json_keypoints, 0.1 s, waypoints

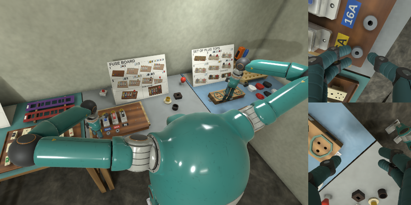R 302 -443 172, 1 -1 -100, -74 67 -1, 63, tips 0 -40 145, 12 39 147, -12 40 147. L 336 386 57, 1 0 -100, -94 -34 -1, 26, tips 0 22 145, 12 -22 147, -12 -21 147. Base. Camera -220 305 856, 63 -28 -72, -35 -93 6
{"right": {"points": [300.9, -441.7, 291.7, 332.2, -470.8, 172.2, 271.2, -415.1, 171.2], "thumb": [0.0, -40.2, 145.2], "index": [11.5, 39.3, 146.7], "middle": [-11.5, 39.8, 146.9]}, "left": {"points": [334.5, 385.6, 177.3, 313.9, 378.0, 57.1, 357.2, 393.4, 57.5], "thumb": [0.0, 21.7, 145.4], "index": [11.5, -21.9, 146.8], "middle": [-11.5, -20.8, 146.6]}, "base": [0.0, 0.0, 0.000]}

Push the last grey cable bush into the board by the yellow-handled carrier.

{"right": {"points": [301.0, -441.7, 292.2, 332.8, -471.3, 172.7, 270.7, -414.7, 171.7], "thumb": [0.0, -40.9, 145.4], "middle": [-11.5, 40.1, 146.0]}, "left": {"points": [324.5, 381.6, 179.3, 300.0, 372.6, 59.1, 351.0, 390.7, 59.5], "thumb": [0.0, 26.2, 145.3], "index": [11.5, -24.9, 146.8], "middle": [-11.5, -25.3, 146.5]}, "base": [-0.2, 0.1, 0.000]}
